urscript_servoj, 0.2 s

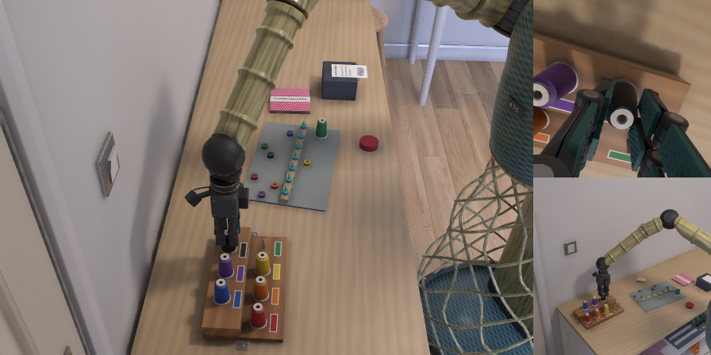R joints 113 8 35 77 -47 -51 63, 869 -29 100, 0 0 -100, -36 -93 0, 26. Torso joints 693. Base. Camera 1066 863 1080, -23 -71 -67, -95 31 0
servoj([1.9663, 0.1324, 0.6072, 1.3461, -0.8220, -0.8961, 1.1055])
rq_move(196)
set_torso([0.693])
set_base([0.000, 0.000, 0.0000])

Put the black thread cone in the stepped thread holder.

servoj([1.9635, 0.1310, 0.6050, 1.3452, -0.8228, -0.8917, 1.1057])
rq_move(205)
set_base([0.000, 0.000, -0.0002])
